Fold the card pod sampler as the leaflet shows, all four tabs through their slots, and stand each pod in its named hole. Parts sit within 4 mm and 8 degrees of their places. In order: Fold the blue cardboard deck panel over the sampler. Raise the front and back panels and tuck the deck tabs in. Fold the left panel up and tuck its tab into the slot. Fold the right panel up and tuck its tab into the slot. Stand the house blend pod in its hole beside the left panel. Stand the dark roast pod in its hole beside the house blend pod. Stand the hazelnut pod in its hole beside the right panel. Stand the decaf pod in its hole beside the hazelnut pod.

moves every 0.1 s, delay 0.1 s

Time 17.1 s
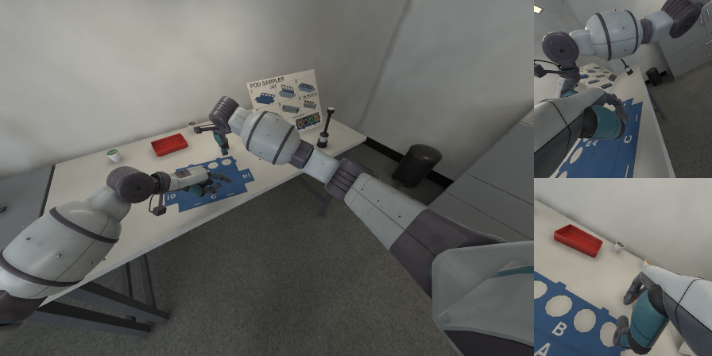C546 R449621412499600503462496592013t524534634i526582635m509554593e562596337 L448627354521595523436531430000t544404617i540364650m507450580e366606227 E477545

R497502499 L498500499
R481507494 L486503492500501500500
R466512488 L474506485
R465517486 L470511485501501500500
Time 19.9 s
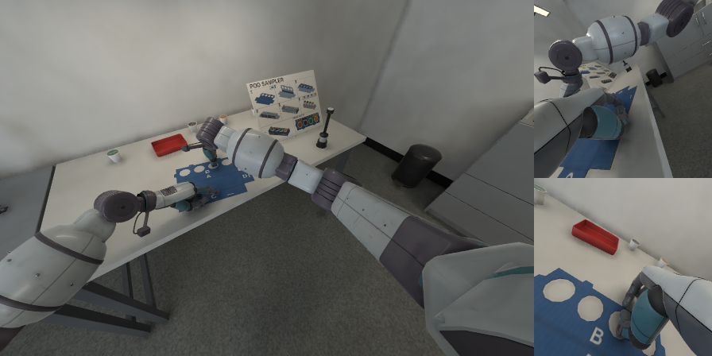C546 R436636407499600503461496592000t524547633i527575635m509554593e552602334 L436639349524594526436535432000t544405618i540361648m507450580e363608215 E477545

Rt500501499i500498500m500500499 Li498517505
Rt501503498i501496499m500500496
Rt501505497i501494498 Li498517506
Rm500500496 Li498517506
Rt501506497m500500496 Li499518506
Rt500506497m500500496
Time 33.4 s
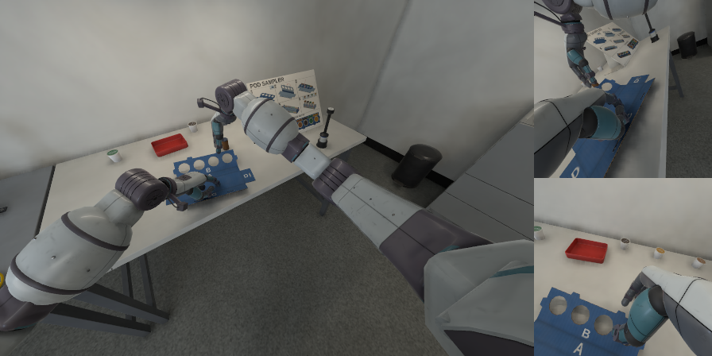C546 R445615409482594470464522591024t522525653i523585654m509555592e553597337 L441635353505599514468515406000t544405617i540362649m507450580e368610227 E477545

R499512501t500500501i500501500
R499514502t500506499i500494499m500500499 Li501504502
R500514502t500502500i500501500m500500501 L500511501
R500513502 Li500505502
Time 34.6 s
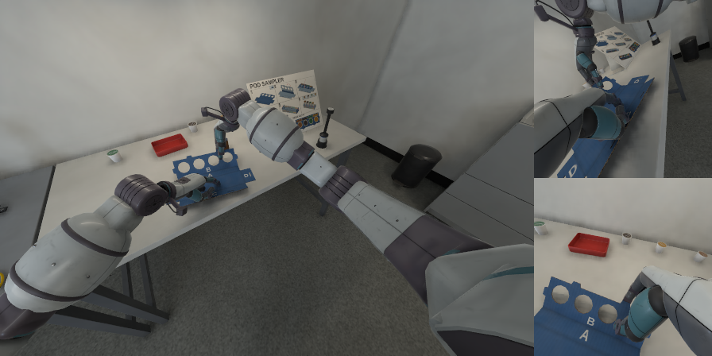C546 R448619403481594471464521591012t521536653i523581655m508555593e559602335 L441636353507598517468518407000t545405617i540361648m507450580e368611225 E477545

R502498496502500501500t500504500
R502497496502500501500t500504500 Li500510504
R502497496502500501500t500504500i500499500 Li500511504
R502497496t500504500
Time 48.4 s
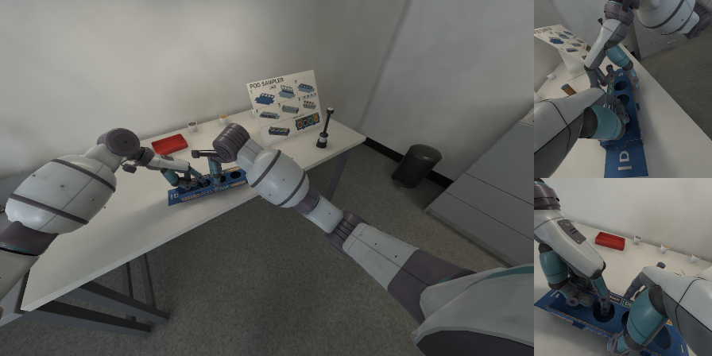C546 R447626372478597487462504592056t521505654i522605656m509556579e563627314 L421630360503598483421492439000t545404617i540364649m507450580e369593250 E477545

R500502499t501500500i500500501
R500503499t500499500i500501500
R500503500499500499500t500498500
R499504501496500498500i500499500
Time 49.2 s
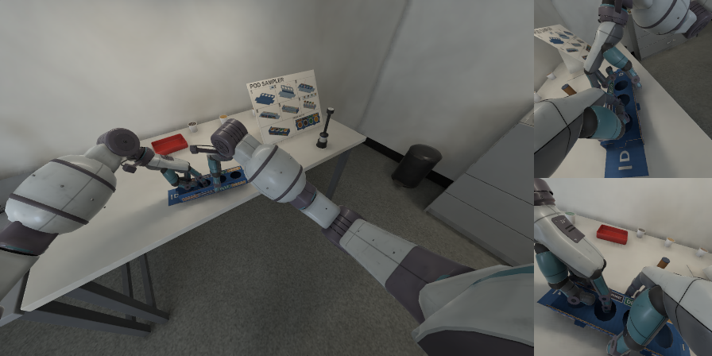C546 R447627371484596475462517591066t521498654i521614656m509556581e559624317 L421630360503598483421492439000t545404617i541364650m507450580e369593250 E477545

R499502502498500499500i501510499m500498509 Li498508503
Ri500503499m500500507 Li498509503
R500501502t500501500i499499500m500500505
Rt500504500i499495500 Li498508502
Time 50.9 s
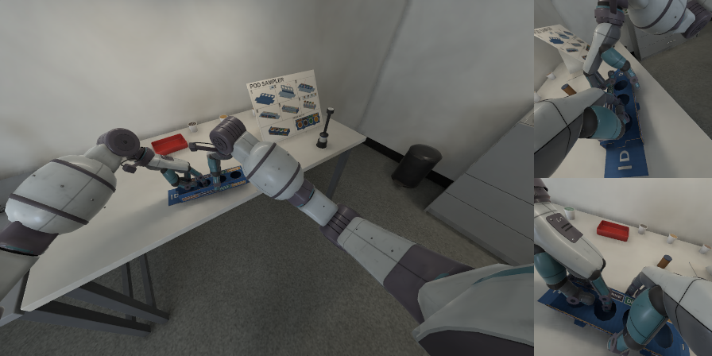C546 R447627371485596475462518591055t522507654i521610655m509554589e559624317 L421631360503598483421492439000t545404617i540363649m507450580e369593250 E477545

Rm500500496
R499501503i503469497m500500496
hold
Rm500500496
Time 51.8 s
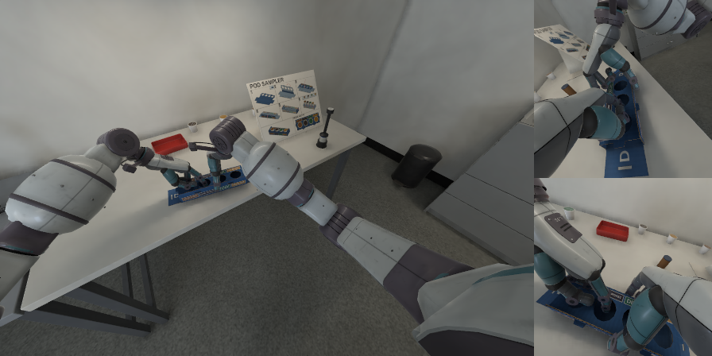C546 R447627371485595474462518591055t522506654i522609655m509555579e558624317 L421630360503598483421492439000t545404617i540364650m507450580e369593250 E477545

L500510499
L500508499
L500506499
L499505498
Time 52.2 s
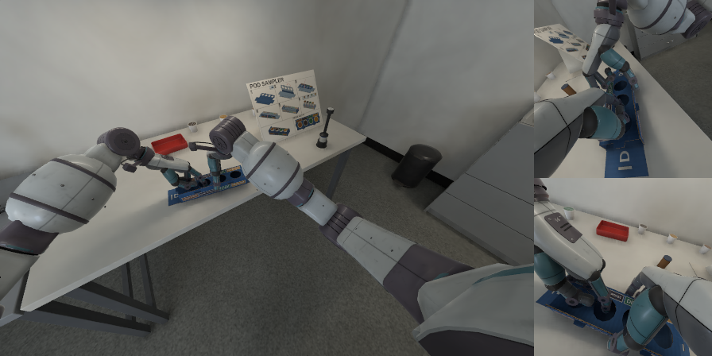C546 R447627371485595474462518591055t522506654i522608655m509555579e558624317 L421630360503598482421491439000t545404617i540364650m507450580e369593251 E477545

L499501498
L499490499
L499478500
L497469500501496501500i501498499
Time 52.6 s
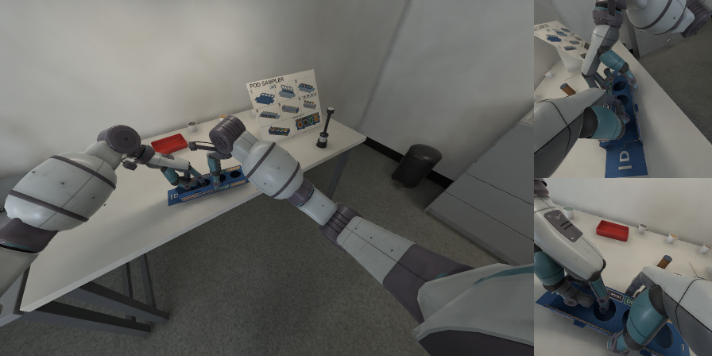C546 R447627371485595474462519591055t522506654i522608655m509555579e559623317 L421627359500598480421487439000t545404617i538372652m507450580e369590252 E477545

R500501500 L494468498505491499500i502492497
L486473494507489498500
L479479490507489498500i501495498
L473485488507489498500e480496466
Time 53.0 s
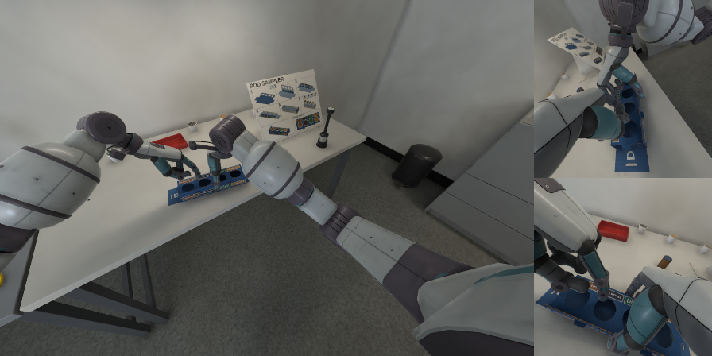C546 R447627371485595474462519591055t521507654i522609655m509555579e558623317 L417615358503599487429493430000t545404617i540365650m507450580e363588244 E477545

L473490488506490498500
L482495492504494498500
hold
L499500500
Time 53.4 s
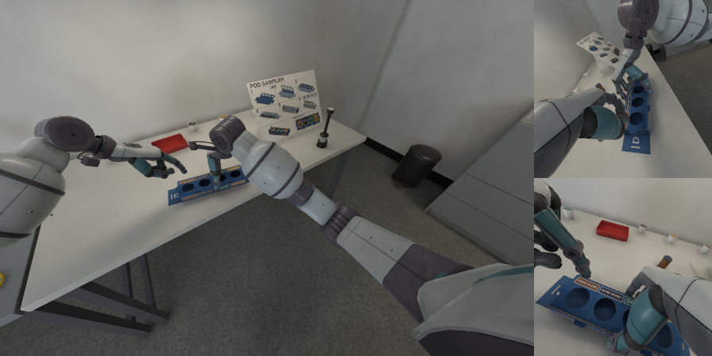C546 R447627372485595474462519591055t521507654i522609655m509555579e559623317 L409611355507600495438501422000t545405617i540364649m507450580e358588235 E477545

hold
hold
Rt502530498m500501500 L500501500
hold
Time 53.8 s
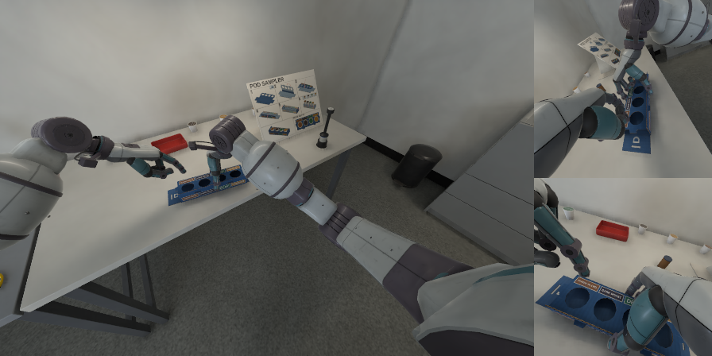C546 R447627371485595474462519591055t521507654i522609655m509555579e558623317 L409611354507600495438500422000t545405617i540364649m507450580e358588234 E477545

L500502500
hold
hold
hold
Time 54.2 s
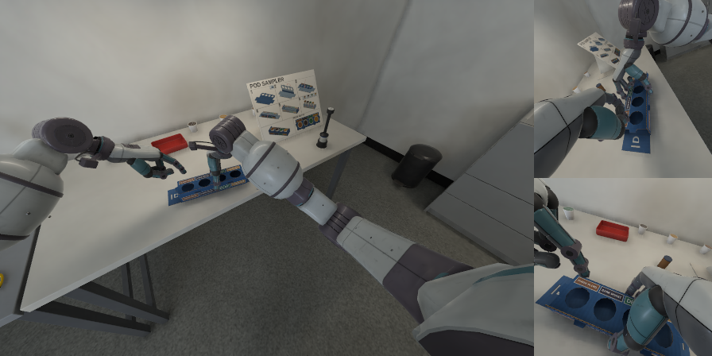C546 R447627371485595474462519590055t521507654i522609655m509556579e558623317 L409611354507600495438500422000t545405617i540364649m507450580e358588234 E477545

Lt500502503i499500501
Lt498518519i494501502m500500502
Lt491553537i490504503m501499506
Lt484585535i487506503m501498509
Lt484581519
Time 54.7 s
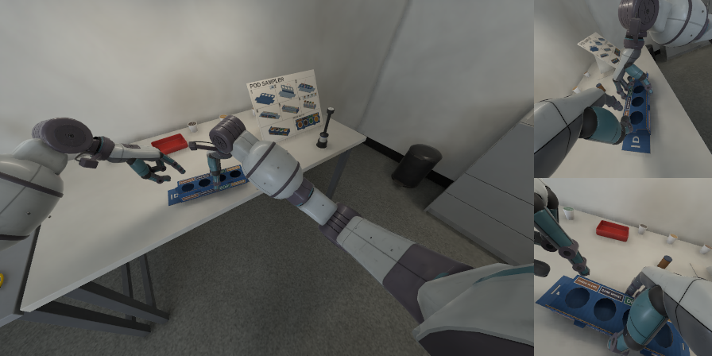C546 R447627371485595474462519590055t521507654i522609655m509556579e558623317 L409611354507600495438500422022t537451653i530367652m508449585e358588234 E477545

Lt485556501i492504501m500496507
Lt491532494i495502500m500497505
Rt503530498i502470498 Lt494517496
hold
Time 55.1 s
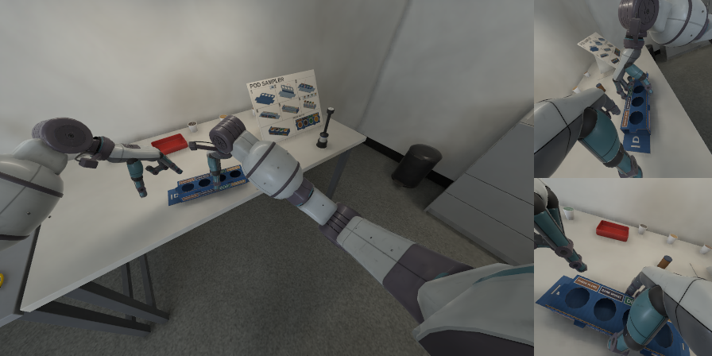C546 R447627371485595474462519590055t522507654i522609655m509556579e558623317 L409611354507600495438500422081t522511653i522373654m508446593e358588234 E477545

Lt499503499
hold
hold
L495500505505495499500t500495501i499503501
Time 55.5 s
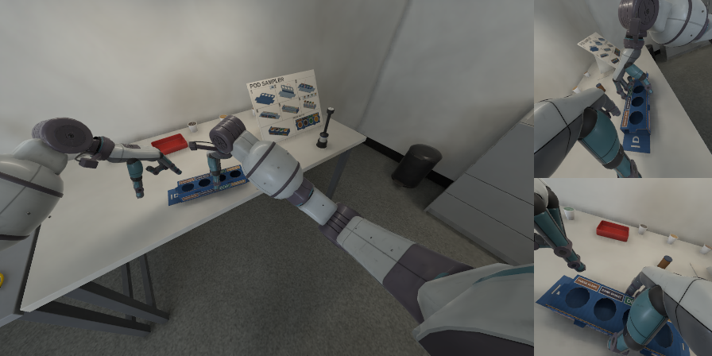C546 R447627371485595474462519590055t522507654i522609655m509556579e558623317 L409611354507600495438500422083t521514652i522374654m508445593e358588234 E477545

L489499509510490497500t500492502i499506501
L486499509512488496500t500489501i500509500
R499501501 L487499509513487496500t500489500i500509499
R494501509 L487500509513487497500t500490500i500507499
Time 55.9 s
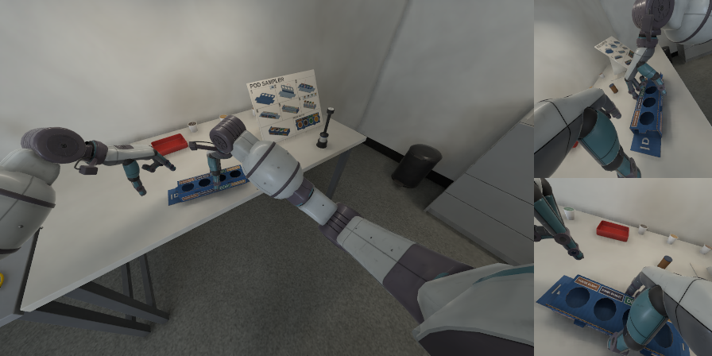C546 R447627372485595474462519590055t522507654i522609655m509556579e558623317 L404611359511599512452516414066t522502654i522385655m508445593e357592226 E477545

R488501518 L487500509513488497500t500490499i500506499
R485501523 L487502509513488497500t500490500i500508500
R485502523 L487503508513487497500t500489500i500510500
R485502523 L489505506513487497500t500489500i500511500
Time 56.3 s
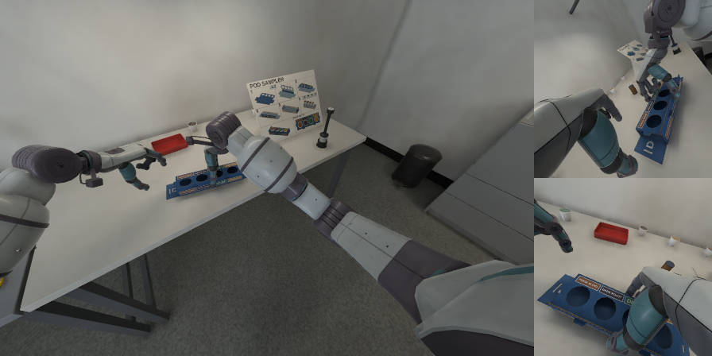C546 R441627380485595473462519590055t523507654i521609655m509556579e552620320 L398611363511594531469533411049t522490653i522394655m508445593e357597217 E477545

R486501523 L491507505514488497500t500489500i500511500
R486502523 L493510504513488497500t500501500i500501500
R486501521 L494512502513487497500t500494500i501507500m500500498
R492499514499500502500 L496512501513487497500t500501500i500501500m500501500
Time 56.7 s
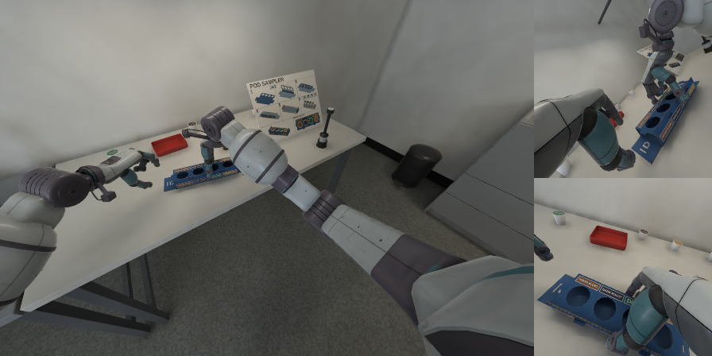C546 R435627389485595473462519590055t523507654i521609655m509556579e545615324 L395614366509587549487550414039t522483653i522402655m508445593e361607209 E477545

R499496506499500504500 L498513499513488497500t500496500i500505500m500501500
R502494502499500505500 L499513498513488497500t500499500m500500501
R503493501498500505500t500530497i503468497 L500514497513487497500t500487498i501513498m500500498
R502493500498500504500 L500514496513487497500t500499500i500501500m500499500
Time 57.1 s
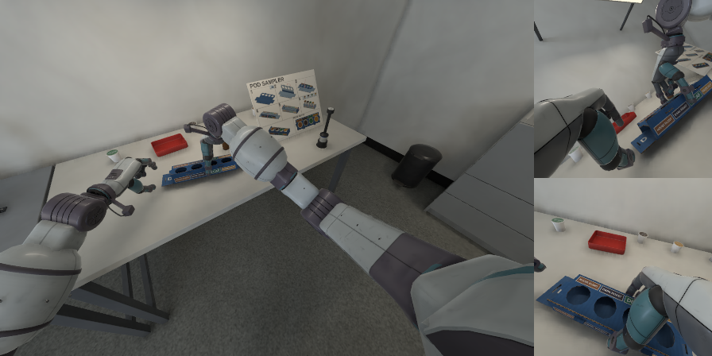C546 R435625391480594471460519590054t523508654i521608655m509556579e545615324 L393618366503576565504565424030t522478653i522409654m508446592e376625201 E477545

R502494501498500504500 L499515496512487498500t500499500i500501500
R501496500 L499514498508491499500i499494501
L500512500m500500501
R500500500 L500506501
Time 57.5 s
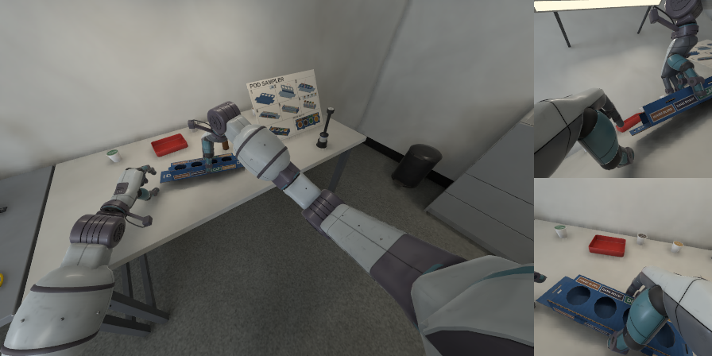C546 R435623391476592469460519589053t523508654i521608655m509556579e545616323 L393623365497568574514573433030t522477653i522408655m508445593e393639198 E477545

L500504500
hold
hold
hold
hold
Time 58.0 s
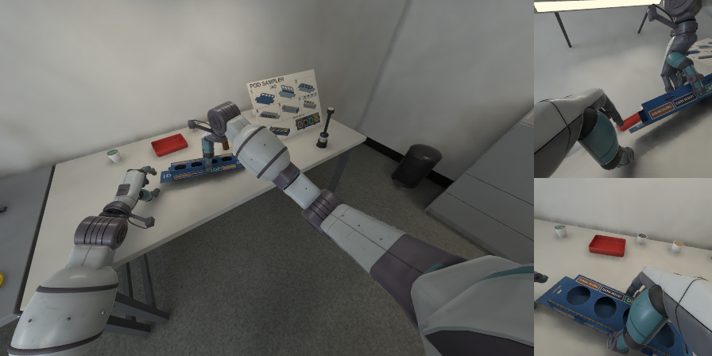C546 R435623391476592469460519589053t523508654i521608655m509556579e546616323 L393624365496568574515573433030t522477653i522407655m508446593e394640198 E477545

R500499499t500530497
L500499500
R500499499
hold
hold
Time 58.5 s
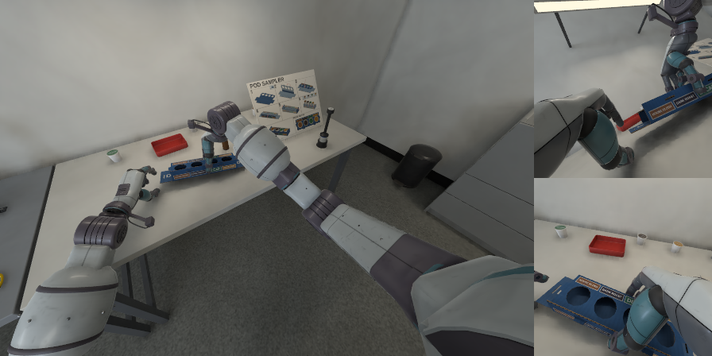C546 R435623391476592469460519589053t522508654i521608655m509556579e546616323 L393624365496568574515573433030t522477653i522407655m508446593e394640198 E477545

L513498510
L524494518
L518487517
R501500501 L503481510
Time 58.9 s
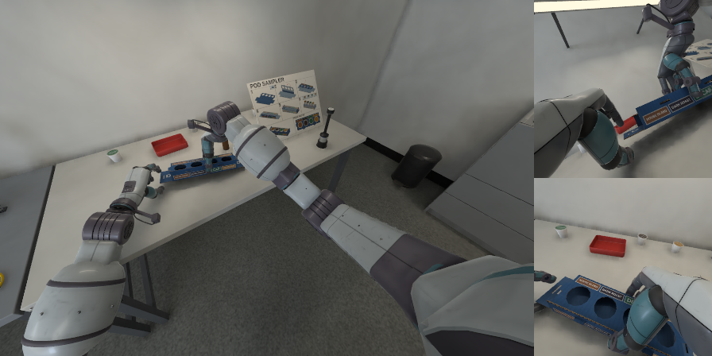C546 R435623390476592469460519589053t522508654i521608655m509556579e546616323 L399622370497568574515573433030t522477653i522407655m508446593e399642205 E477545

L497479507
Rt499530497 L500480507e492493513
L505483508
L508486508
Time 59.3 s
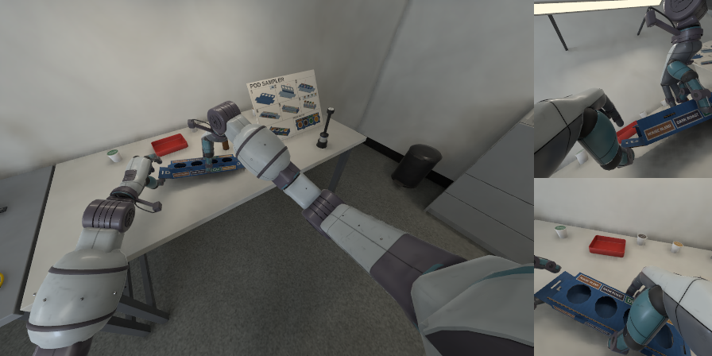C546 R436623391476592470460519590053t522508654i521608655m509556579e546616324 L399614373496568573515573433031t521478653i522407655m508446593e396639210 E477545

L509490507
L509493505
L508495504
L508496504
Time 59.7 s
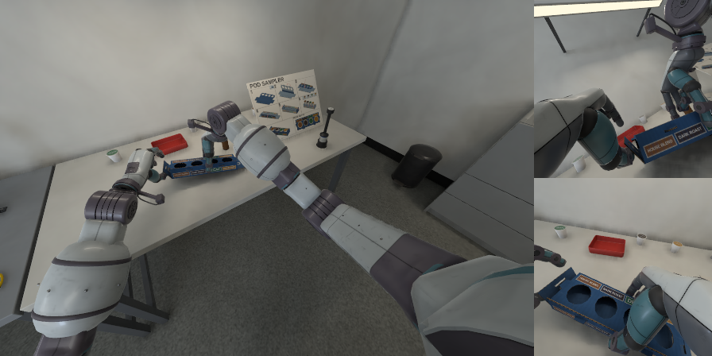C546 R436623391476592469460519590053t521508654i521608655m509556579e546616323 L403610375496568573514573433031t521478653i522407655m508446593e398640214 E477545

L507497504t501498500
L507499503
L506500502t504497501
hold
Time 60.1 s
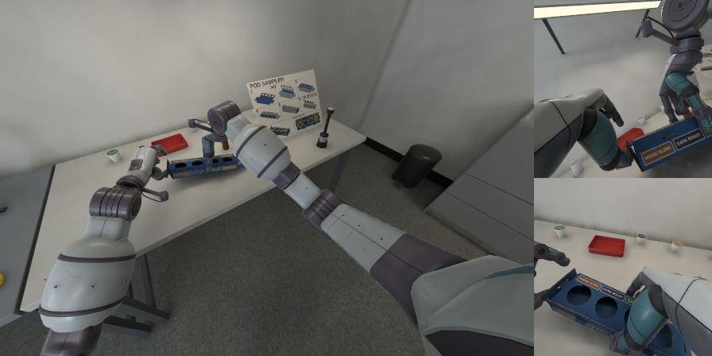C546 R436623391476592470460519590053t520508653i520608655m509556579e546616324 L405609377496568573514573433032t517479653i522407655m508446593e399640216 E477545

Lt507495500
Lt508495500
L502502502500500499500t507494500i500502500
R498504498502500499500 L501506503495504499500t505495500i500503500
R498506497505500498500 L500512503489508499500t505489499i501509499m500500497
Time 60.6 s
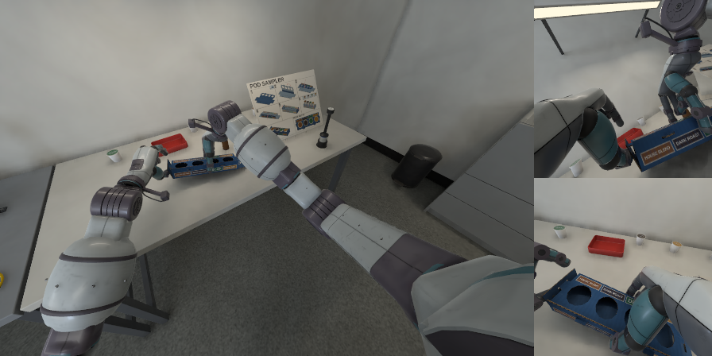C546 R436623391476592470460519590053t519508653i520608655m509556579e546616323 L405609377497569573514572432031t517478653i522408655m508446593e396638216 E477545

R497508497506499498500 L497514502486510498500t505480497i502518497m500501496
R498509497506499497500 L497515501484510498500t506476496i503520496
R498509498505500497500 L497513501484510498500t506472493i504522494m500500496
R498509498505500497500 L498513501485510498500t505479495i502513496m500500496
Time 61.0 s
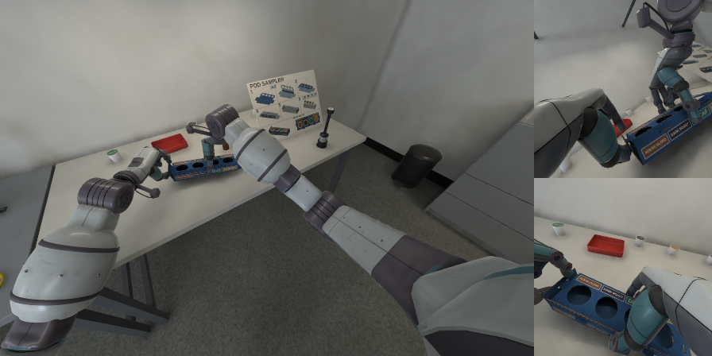C546 R436625391479595478461513591053t520508653i520608655m509556579e547617323 L405616377506582557504557418007t518464652i524427652m509446589e379624219 E477545

R499511498505499497500 L498513501485511498500t504488498i500504500m500500496
R499510499505499497500 L498513501484511498500t504509503i497484505m500500506
R499507499504500498500 L498508501484510498500t504506503i498487505
L500504501485509498500t504500500i499495501m500499503
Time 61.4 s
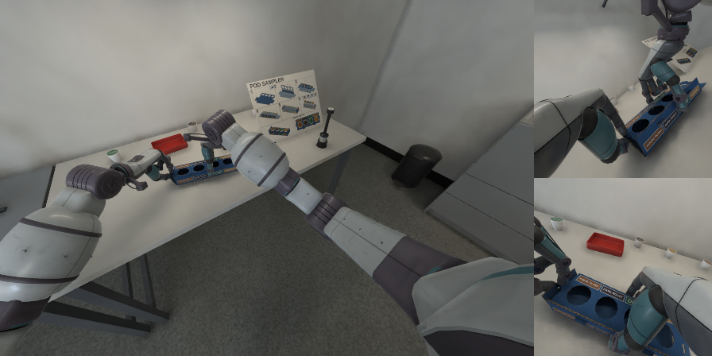C546 R436628391483597485462508592053t519508653i521608655m509556579e548618322 L404622376514592536491538408004t519460652i524426653m509447589e371612226 E477545

Rt503531497 L500501501491506499500t501503501i499497501m500499502
L500500500496503499500t501503501
Lt501504501
Lt501503501
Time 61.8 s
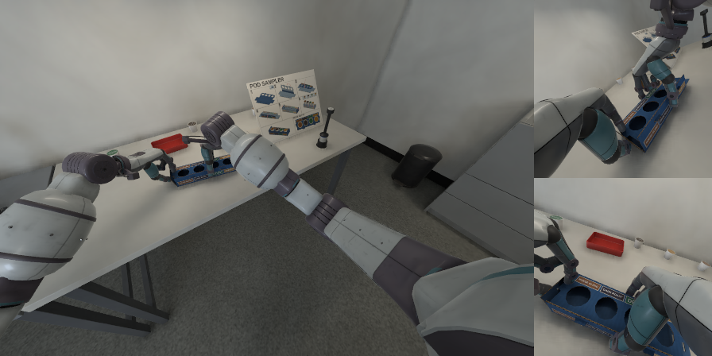C546 R436628391483597485462507592053t519508653i521608655m509556579e548618322 L404623376518595525484527405011t521465653i523420655m509446593e369609230 E477545

hold
hold
Lt501499500
R499502500500500500500 L500501500
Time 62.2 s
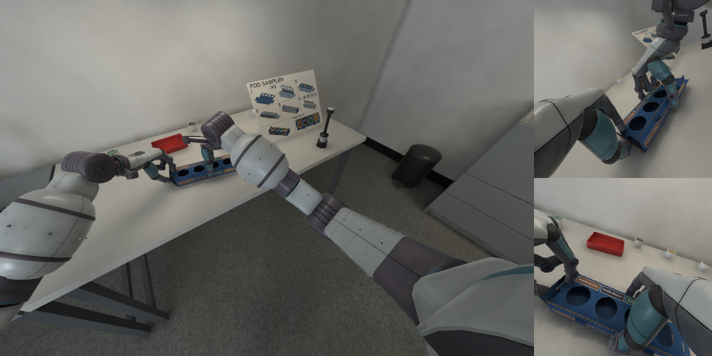C546 R436628391483597485462507592053t520508653i521608655m509556579e548618322 L404623376518595524485527405014t521467654i523419655m509445593e369609230 E477545

Rt504530497 L502502499
L505504498t501498500
L504507499t501498499
L503510500
L504511501
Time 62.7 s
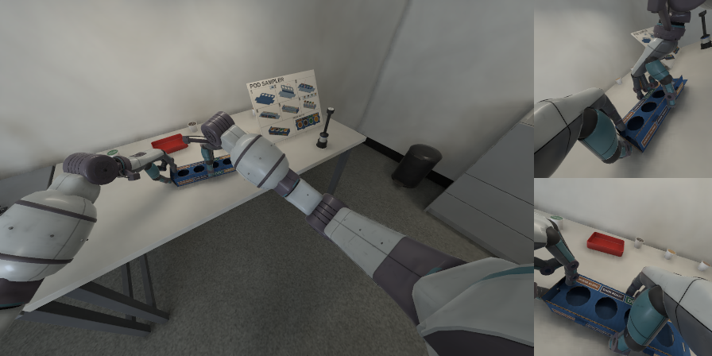C546 R436628391483597485462507592053t520508653i521608655m509556579e548618322 L405623375518595525485528405013t521465653i523419655m509445593e369610229 E477545

L506511502t502499500i500501500
hold
hold
L503511501
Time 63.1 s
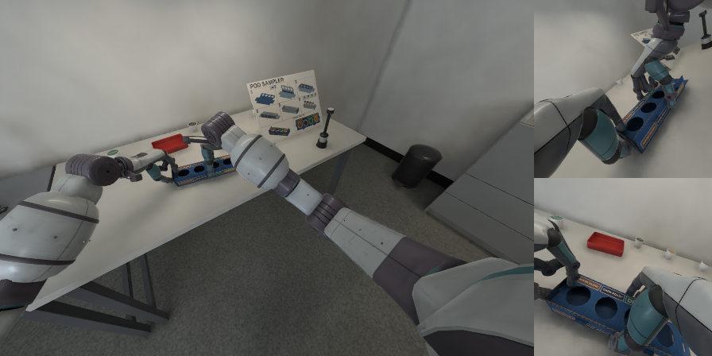C546 R436628391483597485462507592053t520508653i521608655m509556579e548618322 L406623376518595526485529406012t522464653i523419655m509445593e370610230 E477545

hold
L503510501
L504505502
L505499503
Rt505531498 L506498504t500499500i500501500
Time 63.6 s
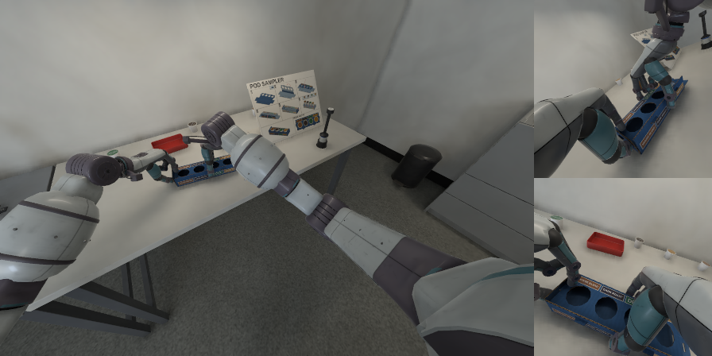C546 R436628391483597485462507592054t520508653i521608655m509556579e548618322 L407623376518595525485528405012t522465653i523419655m509445593e370610230 E477545

L506499504
hold
Lt504497500
hold
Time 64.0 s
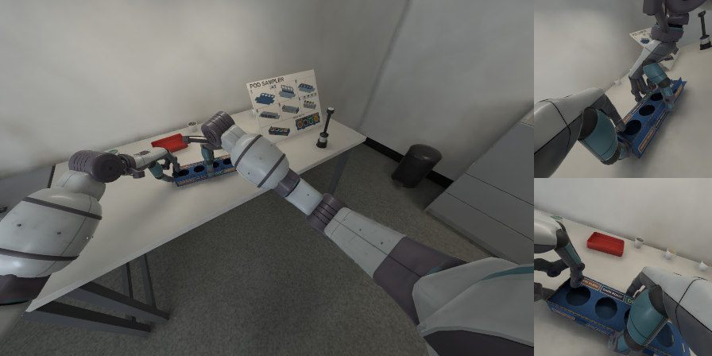C546 R436628391483597485461507592054t520508653i521608655m509556579e548618322 L408623376518595524484527405014t519467654i523420655m509445593e371610232 E477545

Lt506496500
Rt503523499i502476499 L501500501t506497500i500498500
Rt501508500i500492500 L499498500t506501500i499495500
Rt500499500i500501500 L497495499t507505499i499492500
L497483499t506510499i499490500
Ri500501500 L497472499500499500500t504514499i499489500
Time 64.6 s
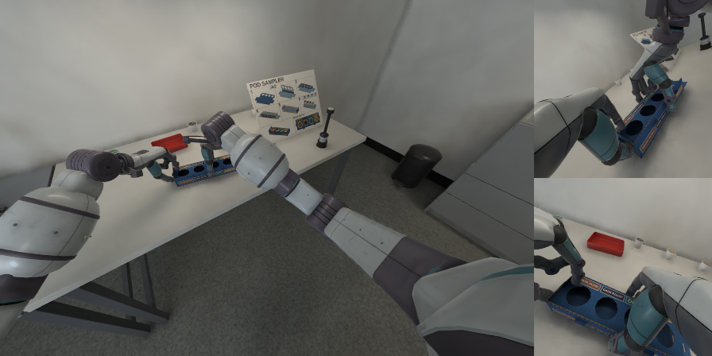C546 R436628391483597485462507592057t520506653i521610655m509556579e548618322 L407620376518595524484527405023t524472653i522412655m509445593e370608232 E477545

R500500500t501500500 L498473501499497499500t501517499i499488500
R500497500t500499500i500501500 L502482503497495499500t497513500i499488500
R500484501t501494500i501506500m500499503 L507490505496494498500t496510501i500489500e501494513
R501470501501500501500t501489500i501511500m500499507e500488510 L510494507496493498500t496508501i500489500
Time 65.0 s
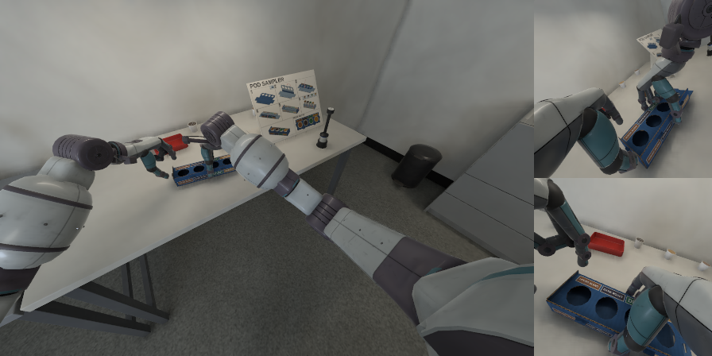C546 R436626391483597485462507592060t520504653i521612655m509556579e548617322 L408611377518596522491524403047t523489653i521397655m509445593e369605236 E477545

R509463503507498503500t501488500i501511500m500500507 L511496507496493499500t498509500i500489499
R520466505514496505500i500507500m500500508 L513499507496494499500t499510500i500489500
R532478507517496507500i500503500m500500507 L515501507496494499500t500511500i500489500
R539489508517496508500t500502500i500498500m500499506 L514502507497493499500
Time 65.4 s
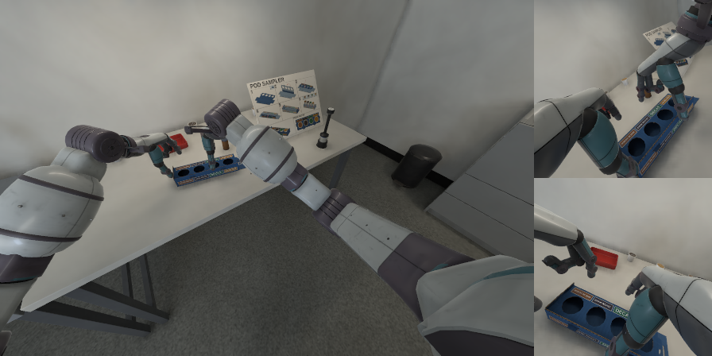C546 R443613393477597501458489590077t521492653i521624655m509555589e558617323 L413610380519596519501519402066t521501653i521383655m509445593e372605242 E477545

R540496508516496507500t500506500i500494500 L513502507497493499500
R538497507516497507500t500509500i500491500 L513503507496493498500i500499500
R537497507516498507500t500511500i500490500 L513503507496494498500
R537498506515498507500t500511500i500490500 L513504506496494499500
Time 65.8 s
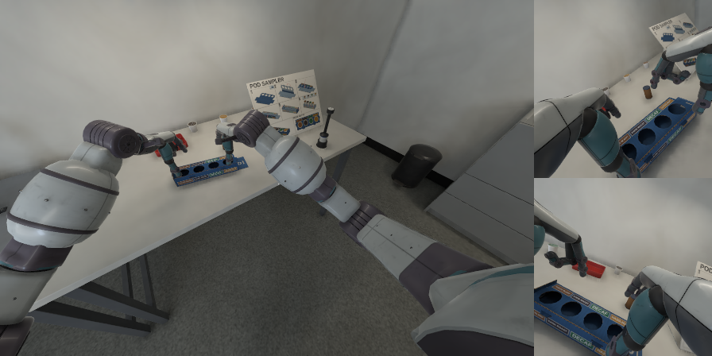C546 R458610397467592522457464583063t521501653i522614655m509554593e579622315 L419612382520597515511513401072t521505653i521379655m509445593e377606247 E477545

R538498507515498506500t500511500i500490500e548506477 L513503506496494499500
R538499506516498506500t500511500i500489500e548504475 L514503507496493499500
R537501506516498507500t500510500i500489500e545505471 L513503507497493499500
R535506506516497507500t500509500i500489500e539508467 L513503507497494499500
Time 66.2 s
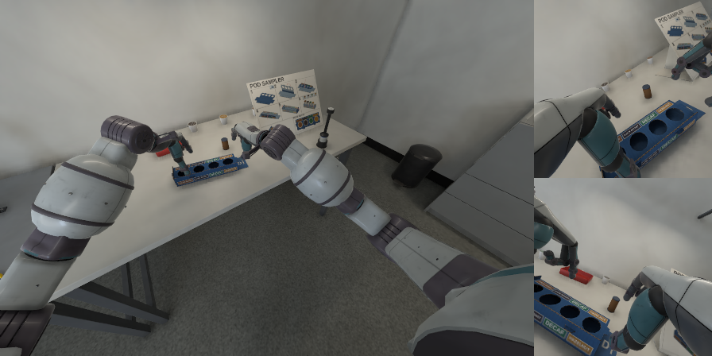C546 R473609401458581540459443571043t521514653i522600655m509554593e598624305 L424613385521597512521508402072t521505653i521379655m509445593e382607253 E477545

R527517505516497507500t500509500i500496500e527514464 L512503506496494499500
R518526503515498506500t500502500i500496500e514519463 L513503507496494499500
R509521501509499504500t500502500 L513504507496493499500
Ri500497500 L513504507496493498500
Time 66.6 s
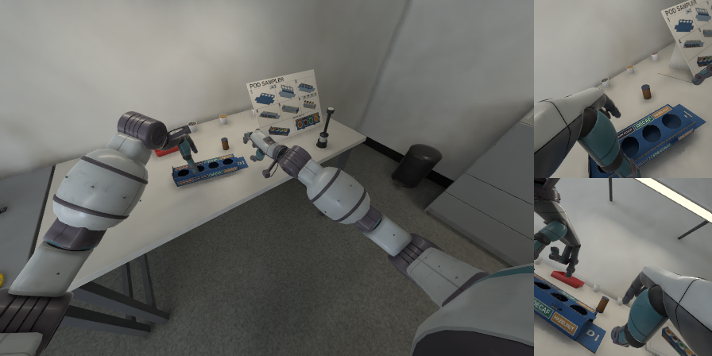C546 R481616402450569553462428558033t521520653i522594655m509554593e606630292 L430614388522597508530502405072t521505653i521379655m509445593e387607259 E477545

Rt501509499i501490499m500500498 L512503506497493498500
R500502500t500502500i500499500m500500501 L512503506497494499500
Rm500500501 L508502504
Ri499505500 L504500502499499500500
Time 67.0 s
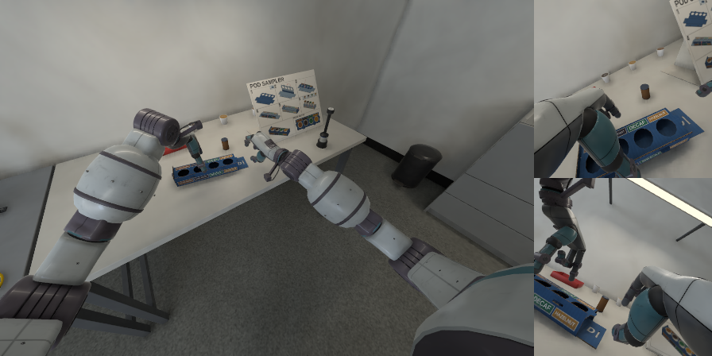C546 R481616403450568554462427557028t521524653i522591655m509554593e606630291 L435615390523597506537497407072t521505653i521379655m509445593e391607263 E477545

hold
hold
hold
hold
R500508500 L499518500
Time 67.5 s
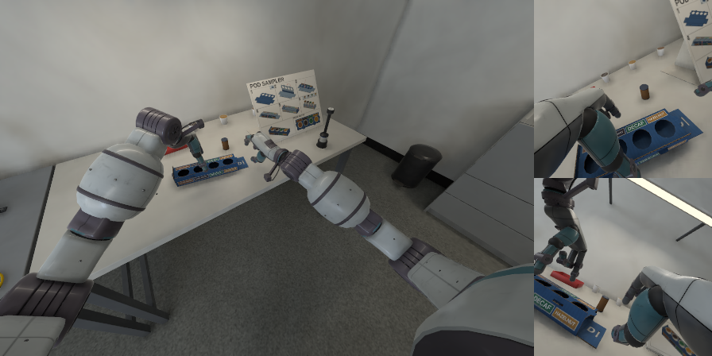C546 R481616403450568554462427557030t521523653i522593655m509554593e606630291 L435615390523597506538497407072t521505653i521379655m509445593e392607263 E477545

R500515499 L498533500t500499500i500501500
R500519498500501500500 L498532499t500496500i500504500
R500516499500501501500 L499516500t500496500
R500511499 L500506500t500496500i500504500
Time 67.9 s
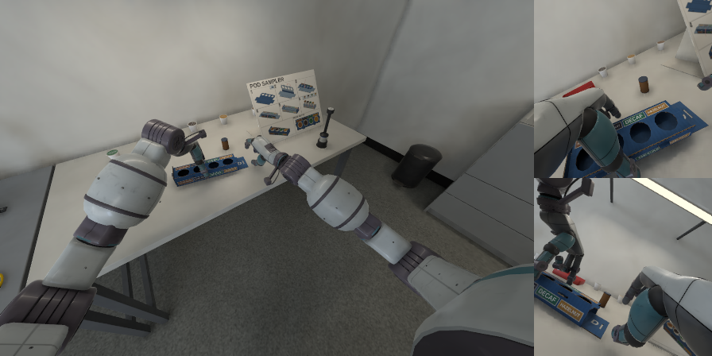C546 R481622402451568554463427558030t521523653i522593655m509554593e605633287 L434626390523597506538496407068t522502653i521382655m509445593e393611260 E477545

Lt500499500i500501500e497498500
Lt500493501i501507501m500500499
Lt499500500i500500499m500501500
Lt500497500i500502500m500501500
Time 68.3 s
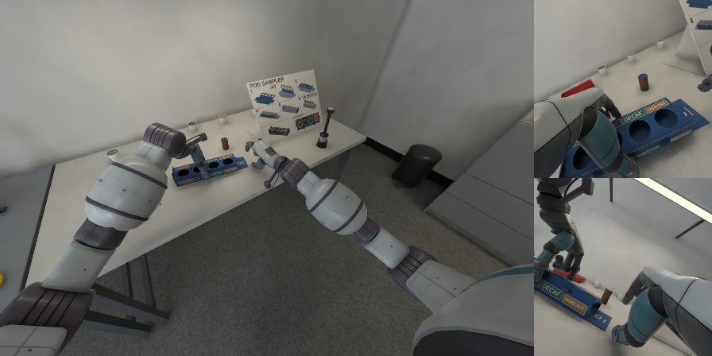C546 R481624402450568554463427558030t521523653i522593655m509554593e604634287 L434626390523597506538496407061t522498654i522387655m509445593e392611260 E477545

Lt500499499i500502499
Li500505500
Lt500497500m500499500
Lt500495500i500505500
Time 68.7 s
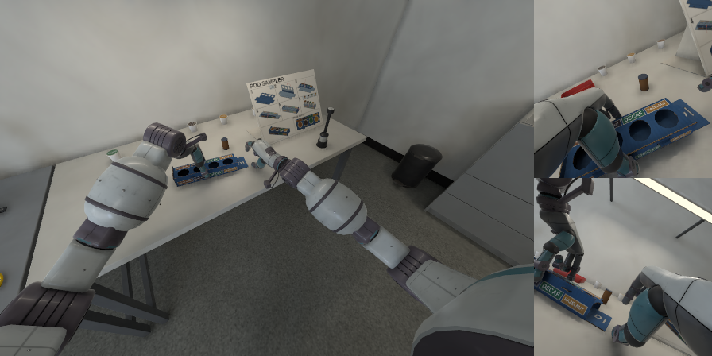C546 R481624402450568554463427558030t521523653i522593655m509554593e604634287 L434626390523597506538496407057t522496653i522390655m509446593e392611260 E477545

Li500505500
hold
Lt500484500i501516500m500500497
Lt501472498i502527498m500501496
L500499500t501468497i503531497
L498497499501500497500t502467497i503533496m500500496
